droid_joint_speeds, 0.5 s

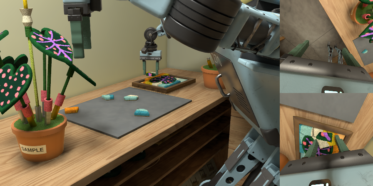R joints 89 105 -85 98 -86 68 -83, 296 -647 91, 1 0 -100, 97 -25 1, 56. L joints 129 48 -75 90 100 -115 45, 512 305 373, 0 -1 -100, 0 -100 1, 110. Torso joints 411. Base. Camera 412 973 470, -3 -96 -29, -100 4 -2

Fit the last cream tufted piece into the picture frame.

[0.03, 0.16, -0.34, -0.63, 0.39, -0.18, -0.29, 0.51, 0.00, 0.00, 0.00, 0.00, 0.00, 0.00, 0.00, 0.00, -0.001, 0.000, 0.000, 0.000]
